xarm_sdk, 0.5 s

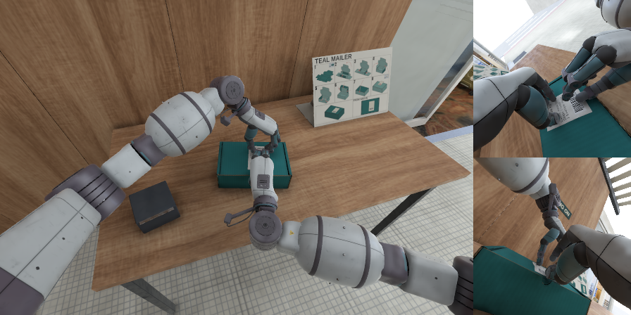R 669 -52 908, 85 -4 -52, 52 -4 85, 7, tips 22 40 153, 23 80 155, 9 54 93. L 739 -62 899, 0 -1 -100, -1 100 -1, 30, tips 21 -33 153, 30 -82 154, 5 -82 154. Base. Head 2 48. Camera 188 3 1451, 67 3 -74, 4 -100 0
right.set_servo_cartesian([669.3, -51.6, 908.4, 121.5, -0.5, 86.8])
right.set_gripper_position(50)
right.move_thumb(21.8, 39.5, 152.7)
right.move_index(23.3, 79.6, 155.2)
right.move_middle(8.6, 54.4, 93.0)
left.set_servo_cartesian([738.6, -62.4, 899.3, -179.3, 0.0, -179.3])
left.set_gripper_position(211)
left.move_thumb(21.2, -32.5, 153.2)
left.move_index(30.1, -82.4, 154.4)
left.move_middle(5.4, -82.4, 154.4)
base.move(0.0, 0.0, 0.0)
head.move(2.3, 47.6)

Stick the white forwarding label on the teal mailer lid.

right.set_servo_cartesian([663.2, -69.0, 941.9, 121.6, -0.4, 86.7])
right.set_gripper_position(213)
right.move_thumb(21.2, 20.1, 153.2)
right.move_index(22.1, 90.2, 154.1)
right.move_middle(8.6, 54.5, 92.3)
left.set_servo_cartesian([740.5, -59.3, 896.5, -178.7, -0.3, -179.3])
left.set_gripper_position(297)
left.move_thumb(20.3, -20.6, 155.2)
left.move_index(30.1, -82.9, 154.4)
left.move_middle(6.3, -81.7, 153.7)
base.move(0.0, -0.2, 0.0)
